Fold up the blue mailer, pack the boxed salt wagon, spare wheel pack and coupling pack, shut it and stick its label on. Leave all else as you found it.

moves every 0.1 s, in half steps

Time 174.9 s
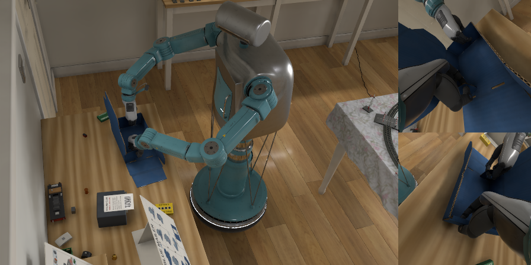C545 R448850615498595532507532405003t508530623i518550622m506545563e481789682 L455850564489599497562504422000t518465607i519449608m506455562e537790515

R500498500t501499500i500503500 L500500503500486500500t501502500i500497500
Rt501498500i500503500 L503500506500476500500t500503499i499497500e505492493
R499496499t504491500i499514502m500500503 L506498503501482499500t499509500i498489500m500501505
R497494497t506484501i498525503m500500505 L506492497t498512500i498484500
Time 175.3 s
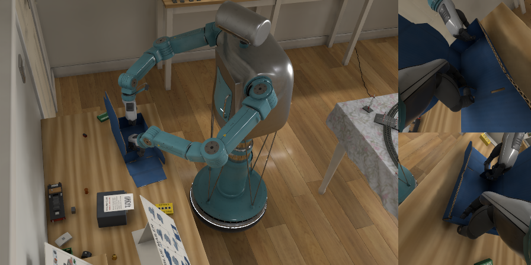C545 R448850615498595532507532406012t510525623i517559623m506545564e481788682 L456850564490599495571504430007t518471606i518442608m506456565e538788514

R487478498497492500500t506481501i498527503m500499504 L506468495t497515501i498483500m500501508
R477462499492484500500t503483501i498523502m500498508 L507442496500498500500t497514506i497481502m500500506
R482450501485488498500t501490501 L516440499500492500500t498515513i498482510m500500506
R491448502479500498500m500500506 L525454501501486499500t499509511
